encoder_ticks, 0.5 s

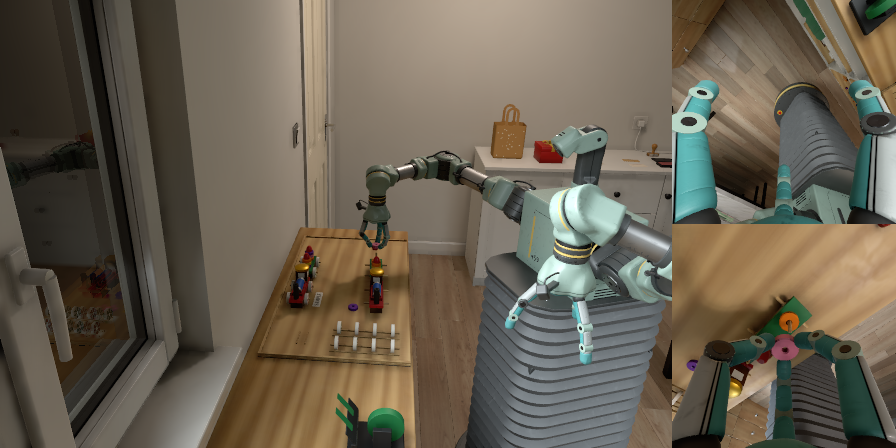R joints 115 79 -116 99 -119 106 -11, 407 -511 904, 0 1 -100, -100 7 0, 26, tips 0 -20 146, 19 11 146, -19 11 146. L joints 148 66 -117 105 -116 142 -48, 363 398 1132, 0 0 -100, 85 -52 0, 142, tips 0 82 147, 71 -41 147, -71 -41 147. Torso joints 295. Base. Camera 965 1107 1697, -23 -89 -39, -97 25 0
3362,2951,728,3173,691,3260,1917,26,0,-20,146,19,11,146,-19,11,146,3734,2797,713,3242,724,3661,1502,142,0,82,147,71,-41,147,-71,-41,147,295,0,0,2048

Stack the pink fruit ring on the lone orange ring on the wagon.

3333,2964,724,3168,694,3226,1920,11,0,-10,142,6,4,140,-6,3,140,3734,2796,713,3242,723,3661,1502,142,0,82,147,71,-41,147,-71,-41,147,295,0,0,2048
